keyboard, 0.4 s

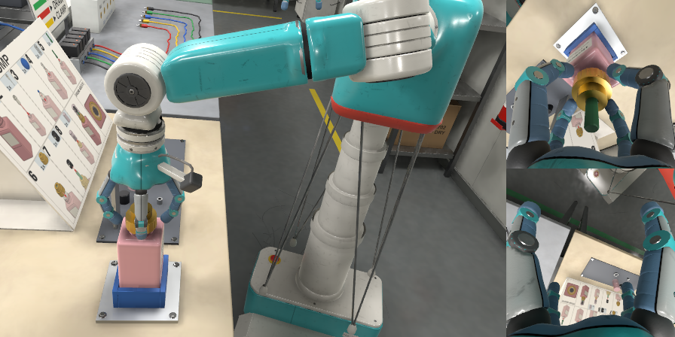R 123 232 1109, 0 100 0, -24 0 -97, 126, tips 0 -73 123, 72 0 123, 0 72 123, -72 0 123. L -106 426 478, 0 100 0, 20 0 -98, 53, tips 0 33 123, 33 0 123, 0 -33 123, -33 0 123. Base. Camera 591, 8 56 83, 99 -14 0

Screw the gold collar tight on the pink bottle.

L> d1 w1 q46 x4 thumb 0 -3 1 index -5 0 0 middle 0 4 0 ring 5 0 0
